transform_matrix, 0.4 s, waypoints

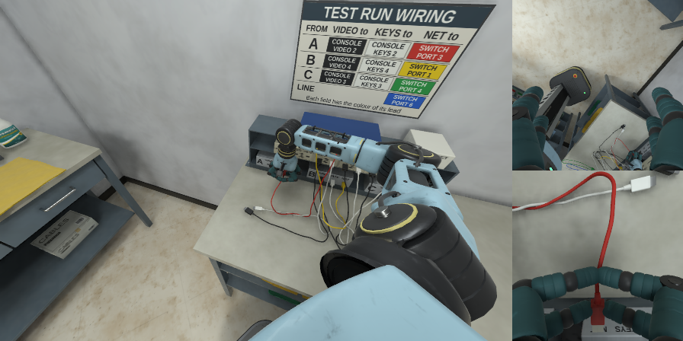R 446 -443 97, 1 -3 -100, 85 52 0, 0, tips 19 -5 109, 19 6 109, -19 12 107, -19 -12 107. L 501 277 574, 0 0 -100, 91 -43 0, 112, tips 19 66 131, 19 -66 131, -19 -66 131, -19 66 131. Base. Head -38 45. Camera 118 -51 646, 56 -44 -71, -62 -79 0
right matrix: -0.523 0.852 0.010 0.446 0.852 0.523 -0.025 -0.443 -0.027 -0.005 -1.000 0.097; gripper: 0.000; thumb: 0.019 -0.005 0.109; index: 0.019 0.006 0.109; middle: -0.019 0.012 0.107; ring: -0.019 -0.012 0.107
left matrix: 0.425 0.905 -0.001 0.501 0.905 -0.425 -0.003 0.277 -0.003 0.000 -1.000 0.574; gripper: 0.112; thumb: 0.019 0.066 0.131; index: 0.019 -0.066 0.131; middle: -0.019 -0.066 0.131; ring: -0.019 0.066 0.131
base: 0.000 0.000 0.000
head: -0.664 0.785

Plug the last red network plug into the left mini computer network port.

right matrix: -0.525 0.851 0.017 0.464 0.850 0.526 -0.029 -0.474 -0.033 0.000 -0.999 0.036; thumb: 0.019 0.006 0.099; index: 0.019 -0.011 0.092; middle: -0.019 -0.004 0.095; ring: -0.019 0.003 0.095
left matrix: 0.425 0.905 -0.001 0.501 0.905 -0.425 -0.004 0.277 -0.004 0.001 -1.000 0.573
base: 0.000 0.000 0.001
